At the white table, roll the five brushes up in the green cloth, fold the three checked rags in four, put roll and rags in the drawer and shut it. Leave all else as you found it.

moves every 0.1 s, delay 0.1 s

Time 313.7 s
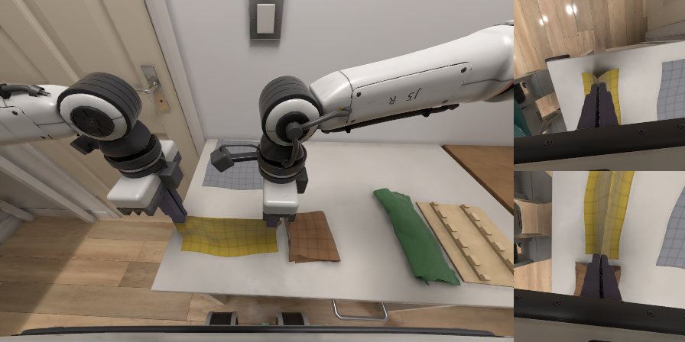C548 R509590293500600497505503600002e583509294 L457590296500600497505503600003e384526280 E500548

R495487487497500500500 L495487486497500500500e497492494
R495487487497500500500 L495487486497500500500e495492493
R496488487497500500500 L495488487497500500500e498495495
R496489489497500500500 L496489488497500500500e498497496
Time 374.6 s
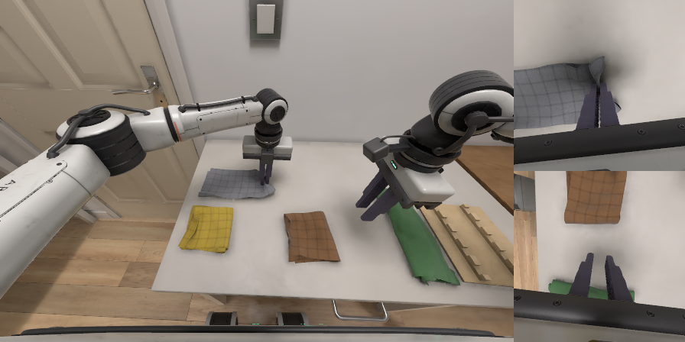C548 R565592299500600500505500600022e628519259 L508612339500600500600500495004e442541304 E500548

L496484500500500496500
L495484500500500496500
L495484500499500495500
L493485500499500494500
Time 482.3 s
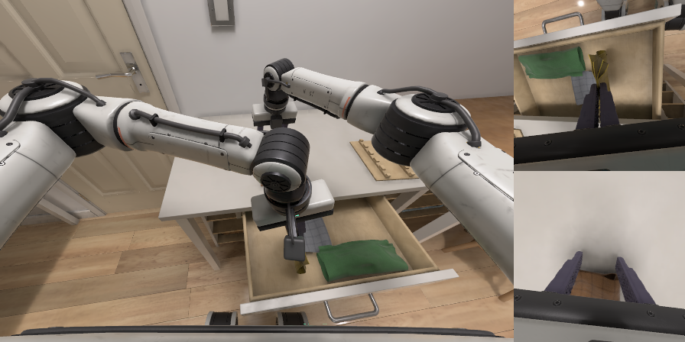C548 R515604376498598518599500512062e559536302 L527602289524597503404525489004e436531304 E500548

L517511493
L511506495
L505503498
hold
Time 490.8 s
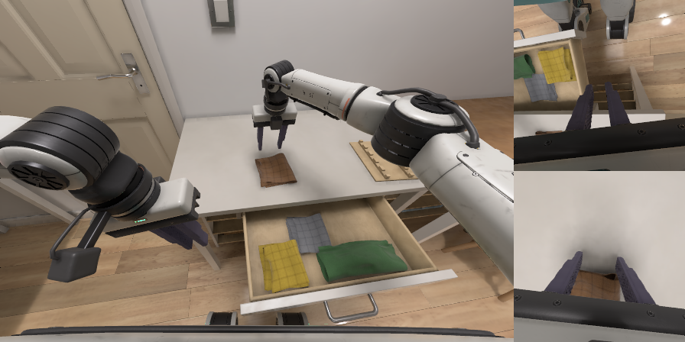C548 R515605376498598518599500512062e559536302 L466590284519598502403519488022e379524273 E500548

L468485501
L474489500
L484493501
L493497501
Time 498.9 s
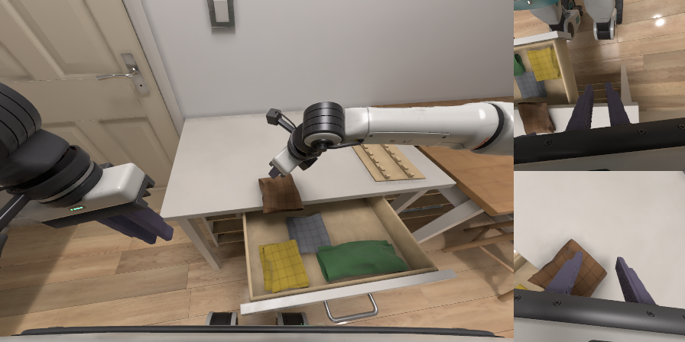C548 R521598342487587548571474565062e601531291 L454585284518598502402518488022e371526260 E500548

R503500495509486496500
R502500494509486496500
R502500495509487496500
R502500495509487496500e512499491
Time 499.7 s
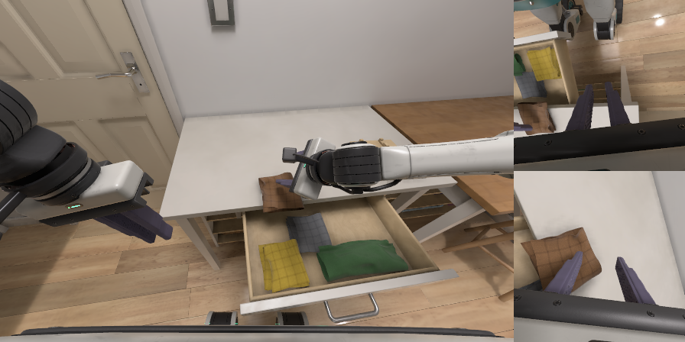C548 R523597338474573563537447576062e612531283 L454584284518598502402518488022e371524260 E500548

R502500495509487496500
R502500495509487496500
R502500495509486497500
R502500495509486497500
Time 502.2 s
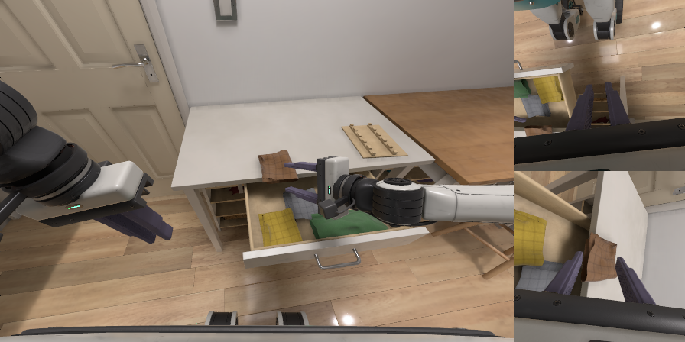C548 R525597332452556567493421561062e626537265 L454584284518598502402518488022e371524259 E500548

R498513508e497514503
R497521512e497524502
R497523513e497532499
R497523514500499500500e495533498
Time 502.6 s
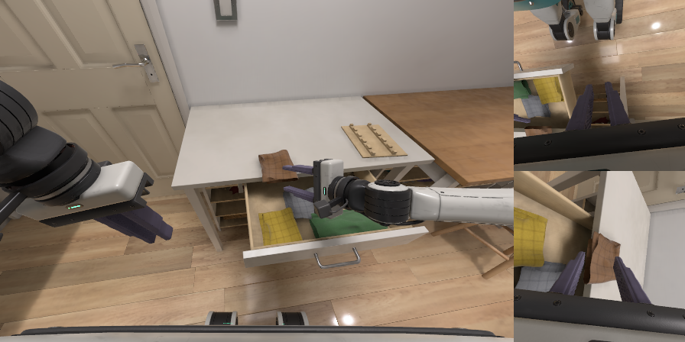C548 R524604336451556567493421561054e625547267 L454584284518598502402518488022e371524260 E500548

R498522514e494527499
R498518513e493520501
R498513512e494514502
R498509511e495509503
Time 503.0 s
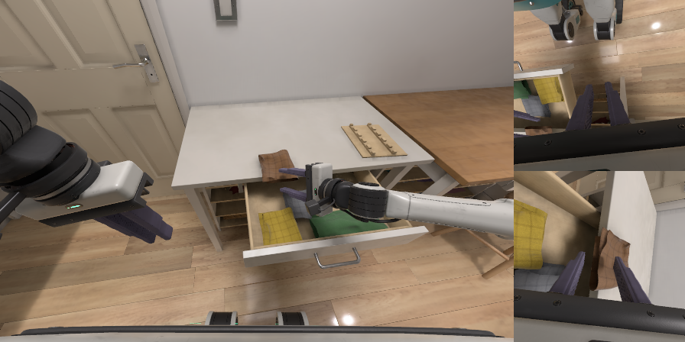C548 R523612341451557566492421561054e623555267 L454584284518598502402518488022e371524260 E500548

R498505510e495507503
R499501511e496505503
R499500510
R499500510
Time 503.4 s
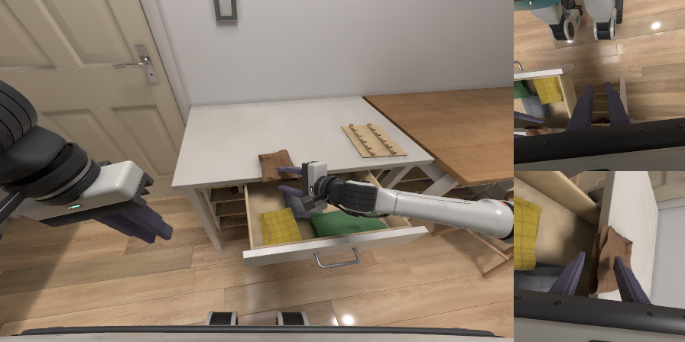C548 R522614346451556566492421561054e621558268 L454584284518598502402518488022e371524260 E500548

R499498508
R499497506
R499494503
R499492501
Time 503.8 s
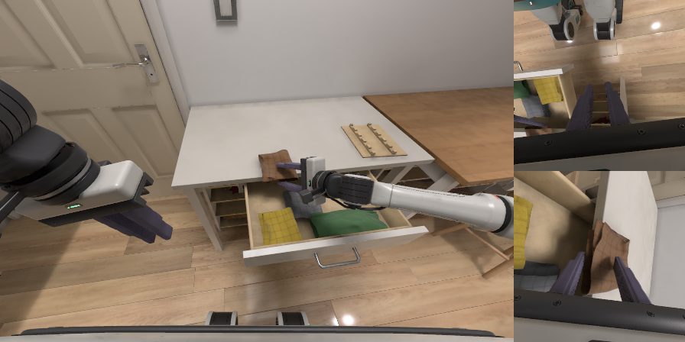C548 R522613350451556566492421561054e619557271 L454584284518598502402518488022e371524260 E500548

R500492500
R500493500
R500495501
R500497501
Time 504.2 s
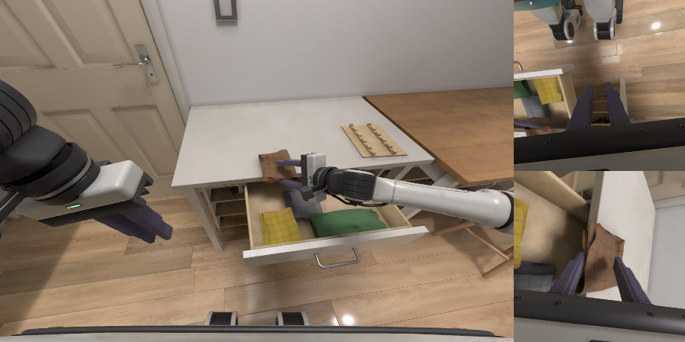C548 R522610350451556566492421561054e620556271 L454584284518598502402518488022e371524260 E500548

hold
hold
hold
R501500498500500500480
R501501496
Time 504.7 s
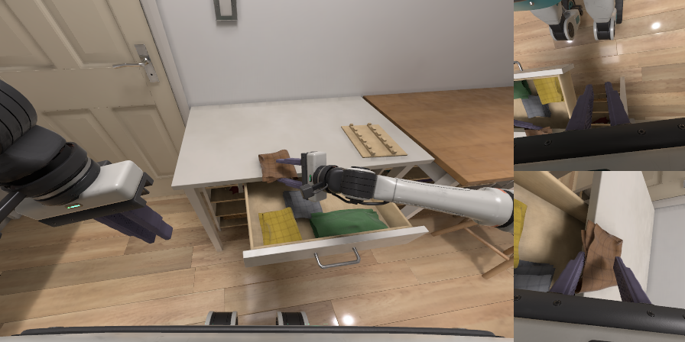C548 R522609350451556566492421561054e620556271 L454584284518598502402518488022e371524260 E500548

R501501496
R500501497
hold
hold
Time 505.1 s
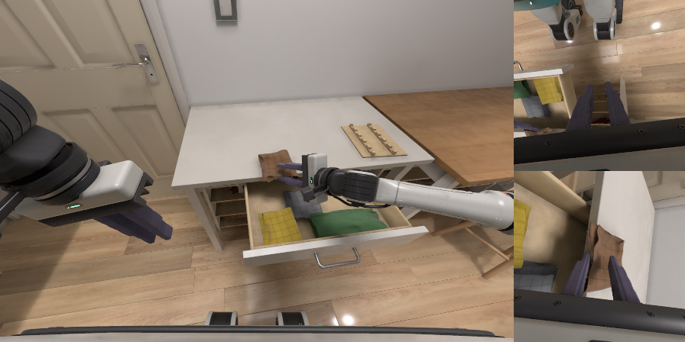C548 R522610349451556566492421561034e620556270 L454584284518598502402518488022e371524260 E500548

R500500500
hold
hold
hold
R500500500500500500492
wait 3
R500500500500500500492
hold
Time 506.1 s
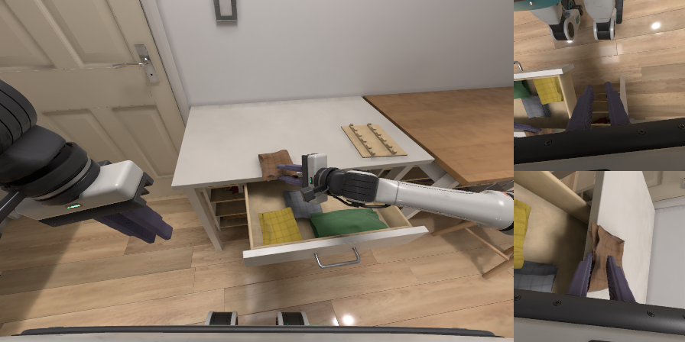C548 R522610349451556566492421561026e620556270 L454584284518598502402518488022e371524260 E500548

R500500500500500500492
hold
R500500500500500500496
hold
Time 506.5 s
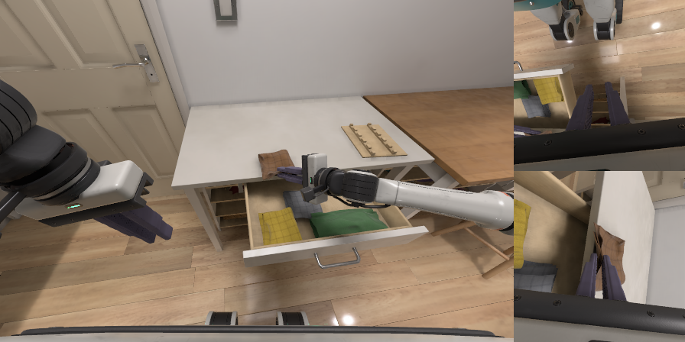C548 R522610349451556566492421561010e620556270 L454584284518598502402518488022e371524260 E500548

R500500500500500500497
hold
hold
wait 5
R500499500499500500500
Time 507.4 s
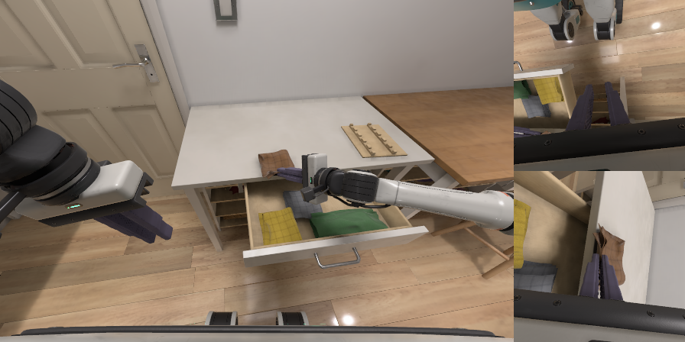C548 R522610349451556566492421561004e620556270 L454584284518598502402518488022e371524260 E500548

R500497501498500500500
R500492503496500500500
R500487504493500499500
R499483505491500498500
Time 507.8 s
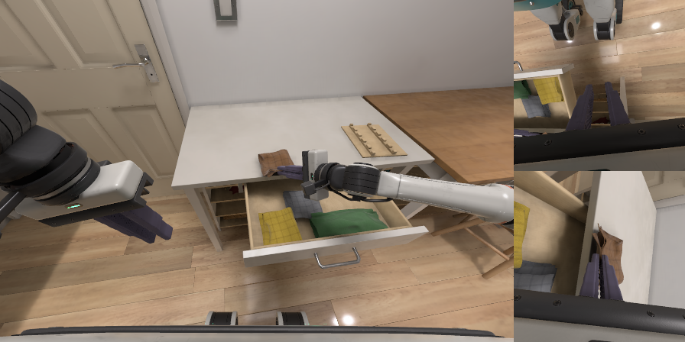C548 R522607350451559564492424565004e620554271 L454584284518598502402518488022e371524260 E500548

R499481506489500498500
R500480507487500498500e493469514
R500480506486500498500e491469514
R500480505485500498500
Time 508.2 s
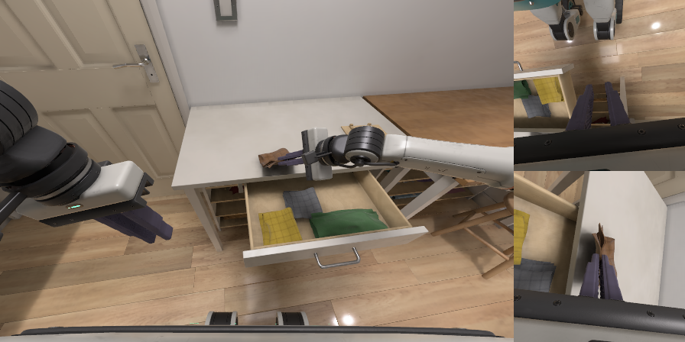C548 R522598353453572551490439578004e617539279 L454584284518598502402518488022e371524260 E500548

R501481504483501498500
R501480504483501498500
R502481503483500498500
R504482502484501499500
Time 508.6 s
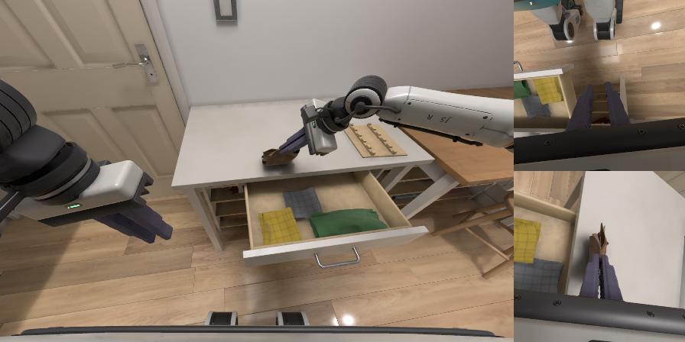C548 R523590355455583534490458590004e612533283 L454584284518598502402518488022e371524260 E500548

R506484501487504499500
R512490498491509499500
R519495495494513500500
R524499493497515501500
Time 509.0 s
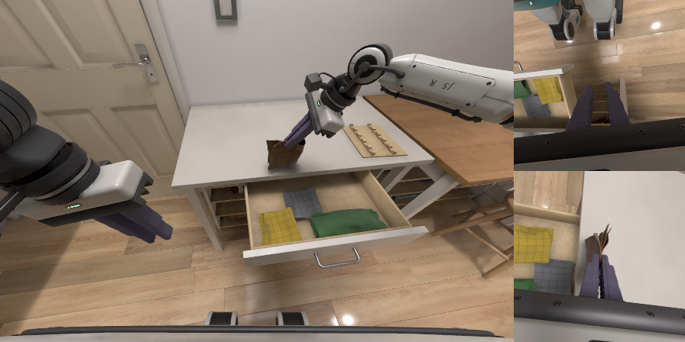C548 R527584354459588523498474597004e608529286 L454584284518598502402518488022e371524260 E500548

R525500493498516501500
R525500492498517500500
R525500492498517500500
R526500492498517501500
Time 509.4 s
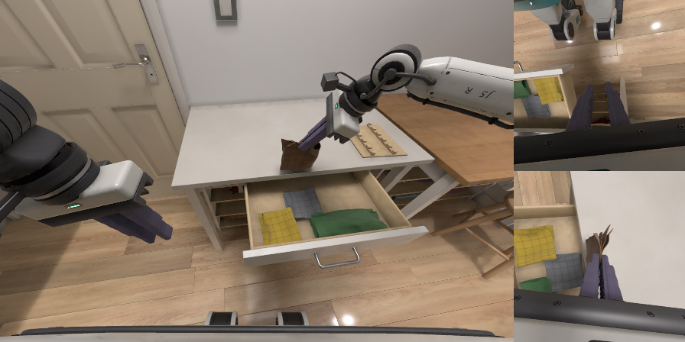C548 R539584350465589531525477594004e617527278 L454584284518598502402518488022e371524260 E500548

R526500492498517501500e515496483
R525500493498517500500e513495484
R525500493498517500500e512496484
R526501492498517500500
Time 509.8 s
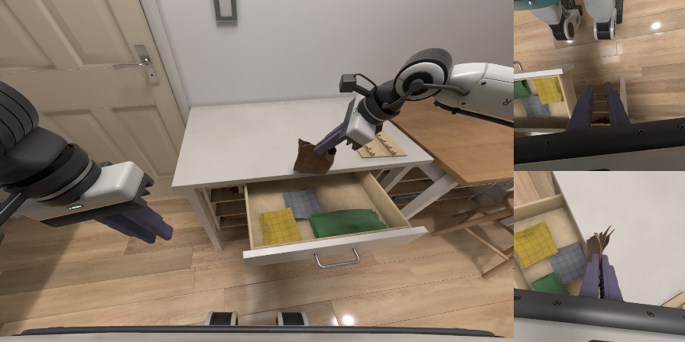C548 R549584347472589536546480586004e622526272 L454584284518598502402518488022e371524260 E500548

R526500492498517500500
R525500492498517500500
R526501493498517500500
R528504494499517500500
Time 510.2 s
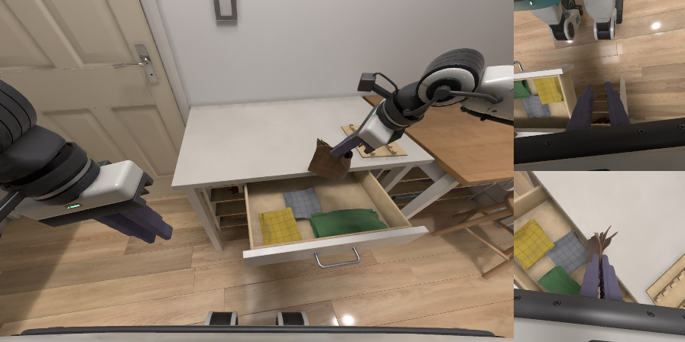C548 R562584343483590540570482570004e628526263 L454584284518598502402518488022e371524260 E500548

R529506495499517500500
R530508496500517500500
R532510497500517500500
R532511497500517500500
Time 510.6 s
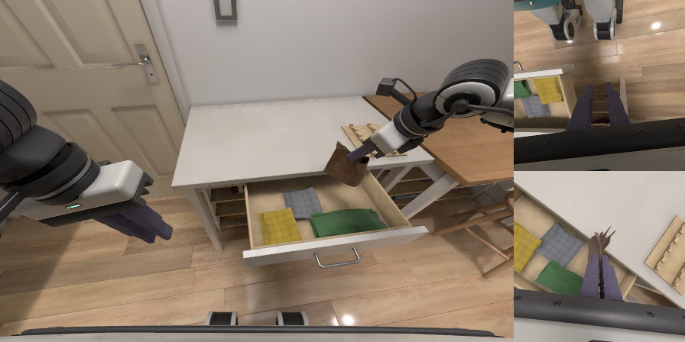C548 R576588341493590543585483549004e631528257 L454584284518598502402518488022e371524260 E500548

R532510498500517500500
R532510498500517500500
R532511497500517499500
R530512497500516499500e503500492
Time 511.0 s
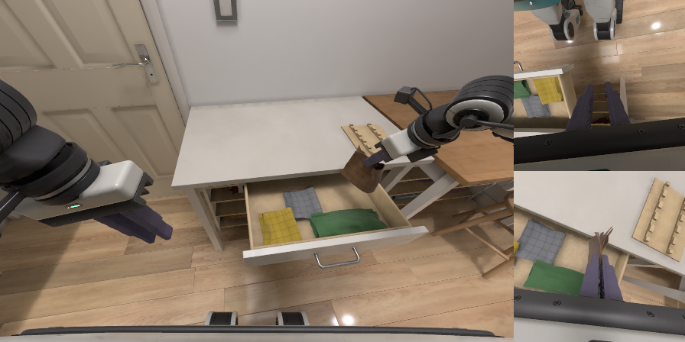C548 R590592340504590543595483526004e633531252 L454584284518598502402518488022e371524260 E500548

R526514498500513499500
R519518499500509499500
R512522500500505498500
R507522501501502498500
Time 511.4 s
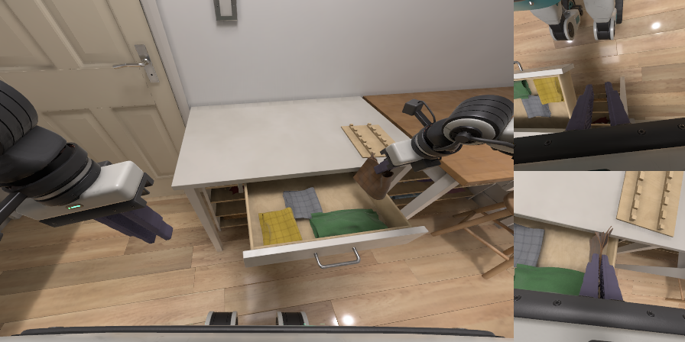C548 R598599339512590542598482512004e634532250 L454584284518598502402518488022e371524260 E500548

R504519501501500498500
R502512500
R500505500
R500501500
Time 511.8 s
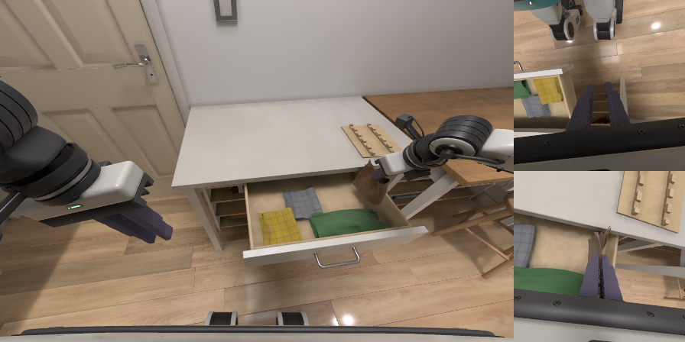C548 R600606339514589543597479512004e634533251 L454584284518598502402518488022e371524260 E500548

hold
hold
hold
R500500500
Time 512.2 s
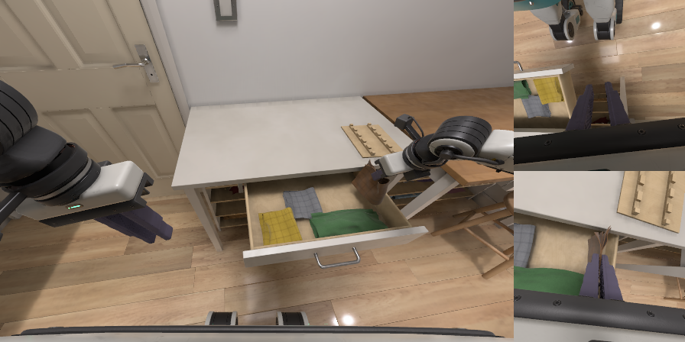C548 R600606339514589543597479512004e634534251 L454584284518598502402518488022e371524260 E500548

hold
hold
hold
hold
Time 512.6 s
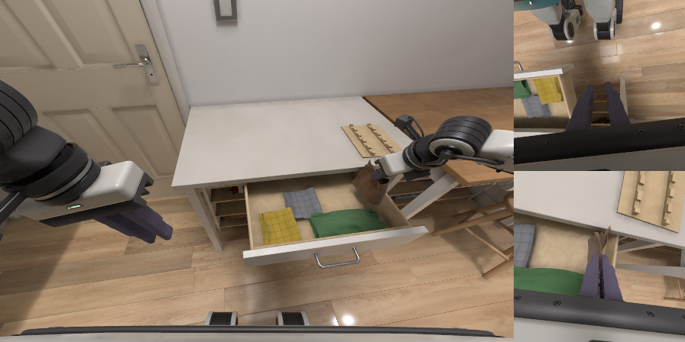C548 R600606339514589543597479512004e634534251 L454584284518598502402518488022e371524260 E500548

R500501500
R500502500
R500505501500501499500
R500508501500501498500
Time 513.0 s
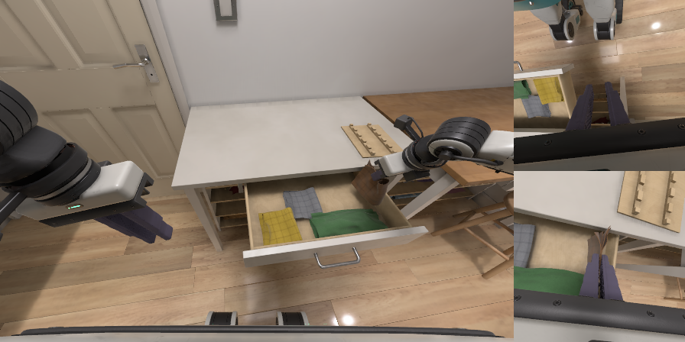C548 R600607339514589543597479512004e634534251 L454584284518598502402518488022e371524260 E500548

R500512501500500498500
R500514502501500498500
R499514502501500497500
R499514502501500497500
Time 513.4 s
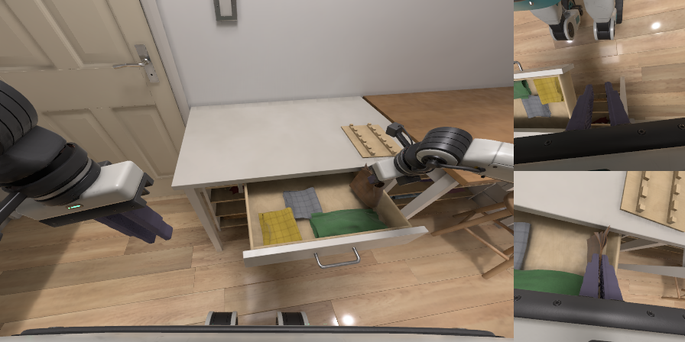C548 R599613340518588543596475511004e633535254 L454584284518598502402518488022e371524260 E500548

R498514502500500497500
R496513502500500496500
R494511501501500496500
R492511500501500496500
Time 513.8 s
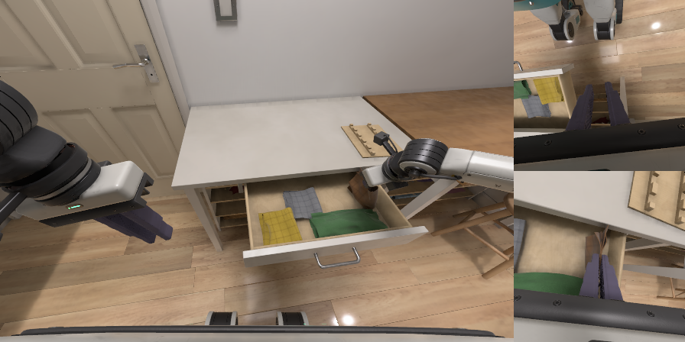C548 R598618341522587543595471511004e631537257 L454584284518598502402518488022e371524260 E500548

R491510500501500495500
R490510501501500495500e491502516
R489509501501500496500e490502516
R489508500500501496500e490503516
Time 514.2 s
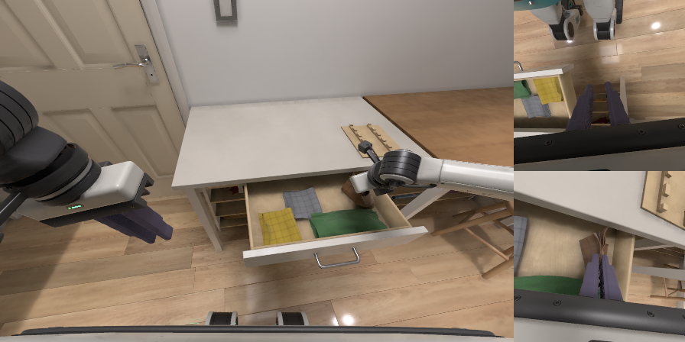C548 R593624341528585545592464511004e627539265 L454585284518598502402518488022e371524260 E500548

R489508499500501496500e490505515
R489508501501500496500e490505514
R489508500500500497500
R489508500500500497500
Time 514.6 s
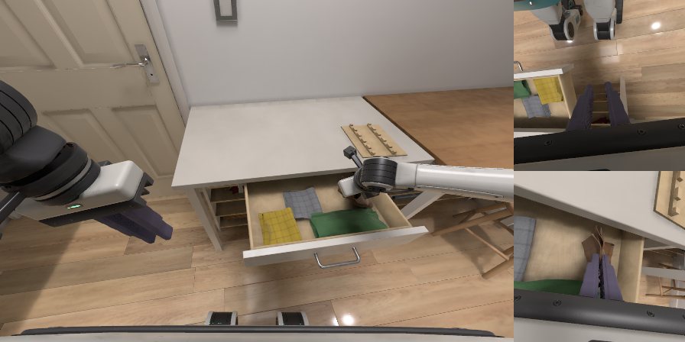C548 R589627341533583545591459510004e624540270 L454584284518598502402518488022e371524260 E500548

R488508500501500496500
R489509500501500496500
R489509500501500496500
R490509500500500496500
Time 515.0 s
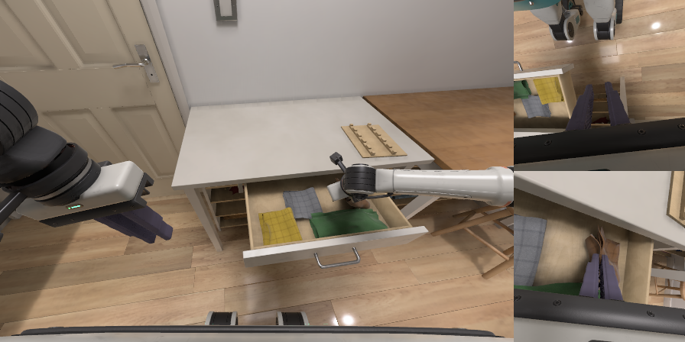C548 R584631341538581546588453510004e617544278 L454584284518598502402518488022e371524260 E500548

R490510500500500496500
R490509500501500496500
R489509499501500496500
R489509500501500496500
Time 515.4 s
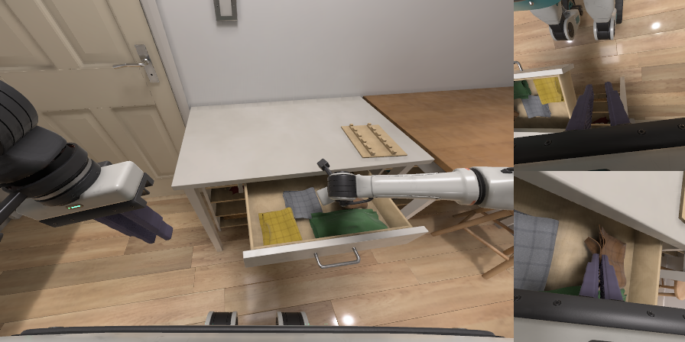C548 R580634341542578546585448510004e612547282 L454584284518598502402518488022e371524260 E500548

R491508500500500496500
R493507500
R496504500500500499500
hold
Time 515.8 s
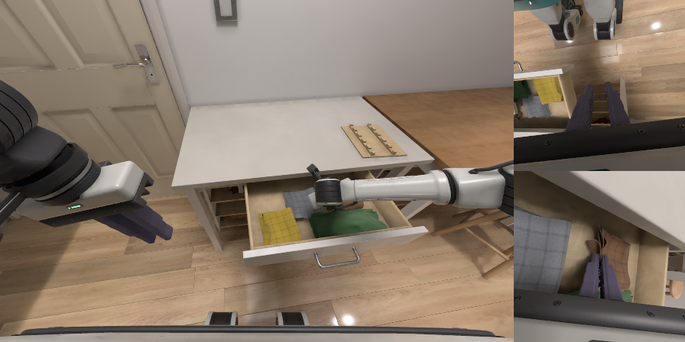C548 R576638342546576546583445509004e607550286 L454584284518598502402518488022e371524260 E500548

hold
R499501500500499500500
hold
R500501500500500500500
hold
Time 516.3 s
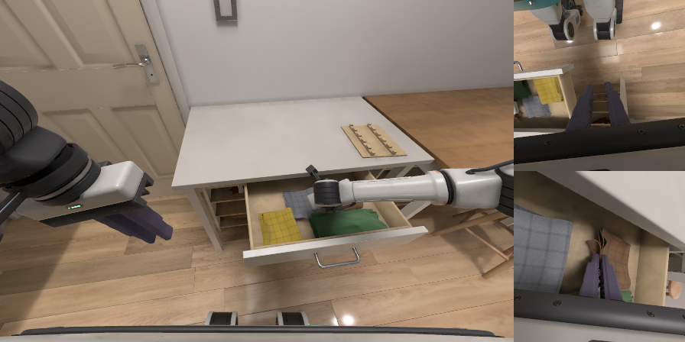C548 R576638342546576547582444510004e606551286 L454584284518598502402518488022e371524260 E500548

R500500500500500500518
hold
hold
R500501500
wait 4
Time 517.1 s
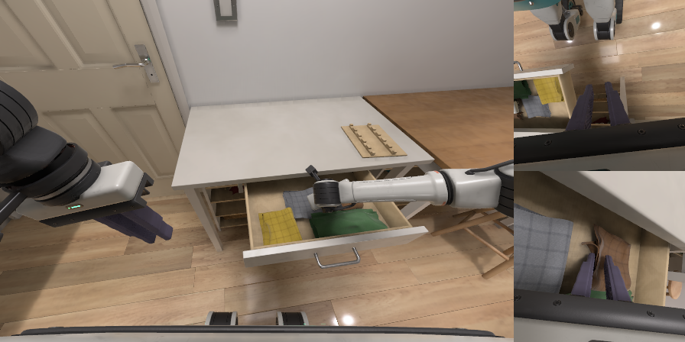C548 R576638341546576547582444510022e606551286 L454584284518598502402518488022e371524260 E500548

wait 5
R499499500
R496499500
R493499499
R492499499
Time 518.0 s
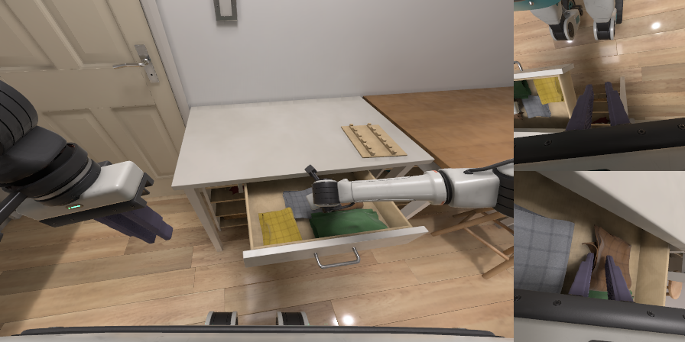C548 R575638342546576547582444510022e606551286 L454584284518598502402518488022e371524260 E500548

R491498499
R491498499
R491498498
R491497498499500501500
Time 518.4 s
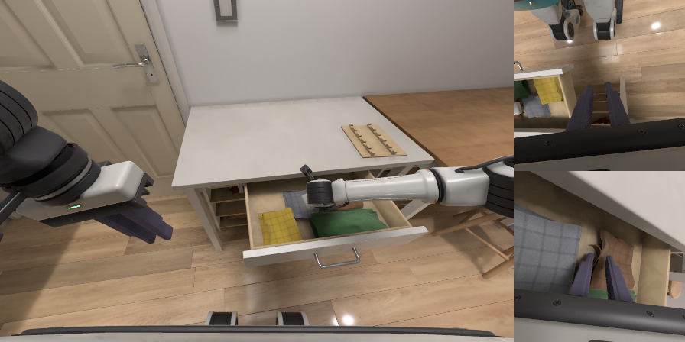C548 R571637341546576547582444510022e603551288 L454584284518598502402518488022e371524260 E500548

R491495498499500502500
R492491497499500503500e500492502
R492487495498501504500
R493484493498501506500
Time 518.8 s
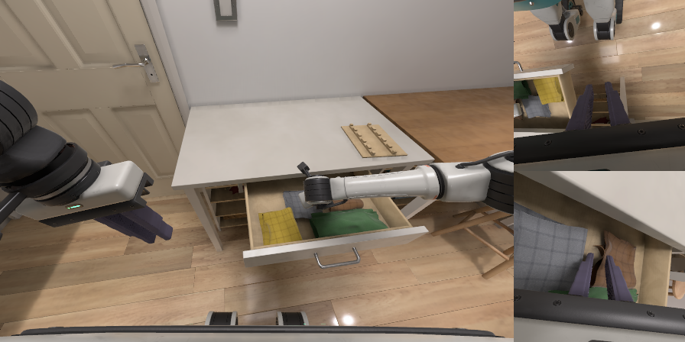C548 R567634340543578545584447510022e602550289 L454584284518598502402518488022e371524260 E500548

R493483492497501507500
R493482490496501507500
R494480487495502507500
R495477483494502509500
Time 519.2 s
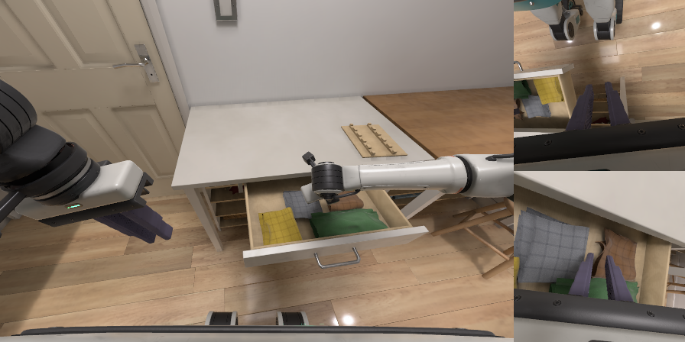C548 R563624335535585540590458511022e608544286 L454584284518598502402518488022e371524260 E500548

R495476481493502510500
R496476480493502510500
R496477479493502510500
R497481476493502510500
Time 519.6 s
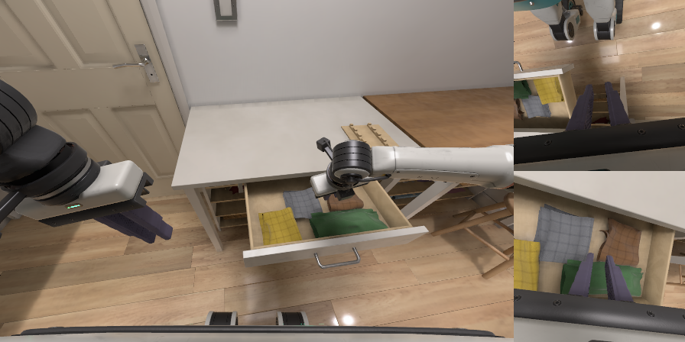C548 R561615327523592531595472512022e614540281 L454584284518598502402518488022e371524260 E500548

R498487473492501509500
R500493470492501509500
R501497468491501510500e518496477
R501500466491500510500e519497474
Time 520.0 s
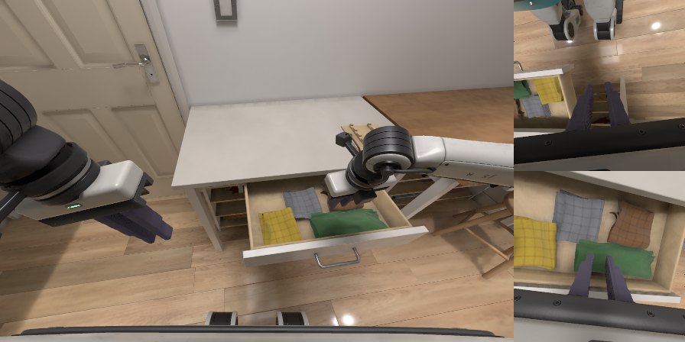C548 R561610315509597520598488512022e622537272 L454584284518598502402518488022e371524260 E500548

R501501465491500510500e517500473
R501502464491500510500e518500470
R501501465491500510500
R501500465491500510500
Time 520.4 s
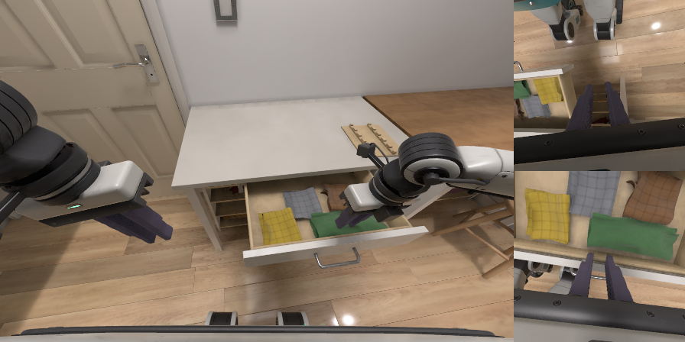C548 R561610299494600508599505513022e630537260 L454584284518598502402518488022e371524260 E500548

R501501465491500510500
R502503467492500509500
R502505469493500508500
R501509473495500506500
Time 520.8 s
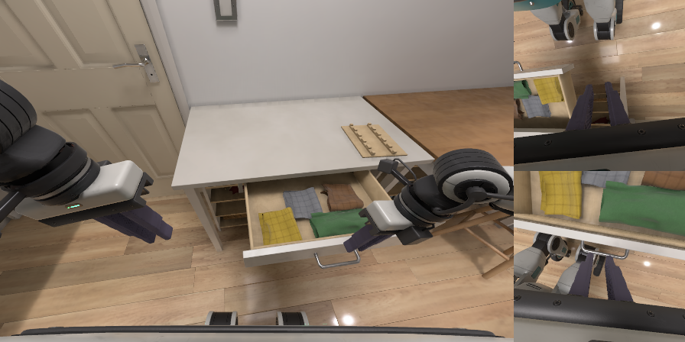C548 R561611284479598496597521511022e636537245 L454584284518598502402518488022e371524260 E500548

R500514478497500503500
R500515483498500501500
R501513487
R501509492
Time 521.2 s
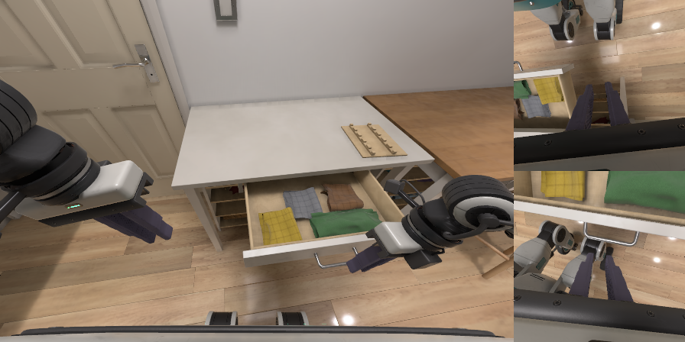C548 R561617275475596492596526510022e637538237 L454584284518598502402518488022e371524260 E500548

R500504497
hold
R500501500
hold
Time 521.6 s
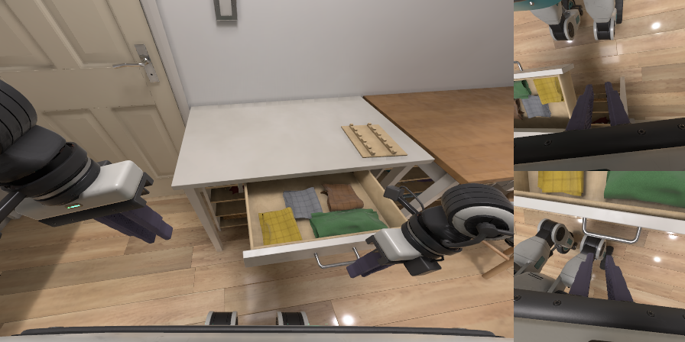C548 R561618274475596492596526510022e638538235 L454584284518598502402518488022e371524260 E500548

hold
R500499501500500500492
R500497502
R500493505
R500489509
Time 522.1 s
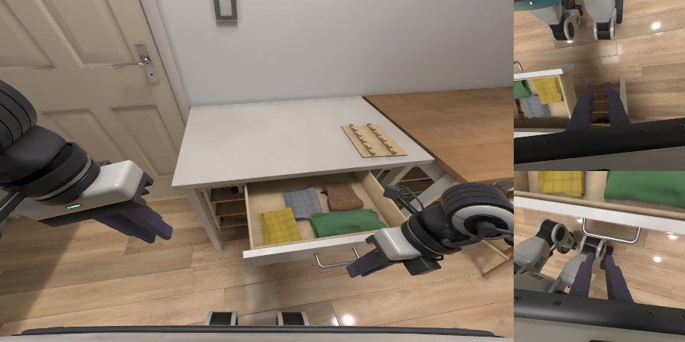C548 R561618274475596492596526510022e638538236 L454584284518598502402518488022e371524260 E500548

R500486514501500500500
R501485520502501499500
R501490527503501497494
R501495534505500496500
